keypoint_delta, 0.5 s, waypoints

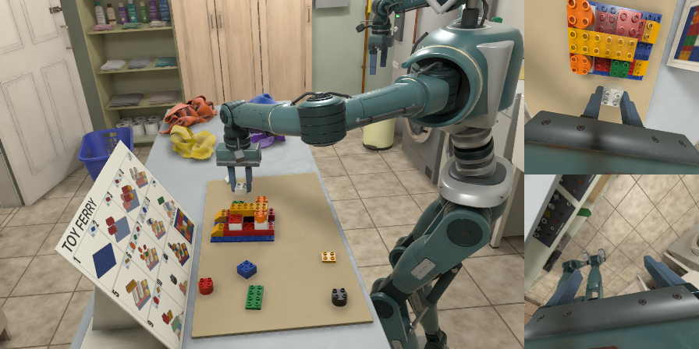R 404 395 1537, 0 100 0, 52 0 85, 110. L -86 554 979, -1 100 1, -99 -1 13, 31. Base. Camera 644, -3 47 88, 100 5 0

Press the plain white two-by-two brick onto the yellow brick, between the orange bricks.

R500500500 L548475429511499496493499505 B500500500
